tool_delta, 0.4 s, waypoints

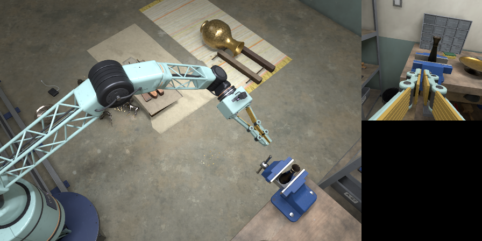R 347 1025 498, 62 31 -72, -76 -1 -65, 6. Base. Camera 2051, -1 87 50, 100 1 0

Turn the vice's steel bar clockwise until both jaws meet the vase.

R446498528500531501494 B500500500
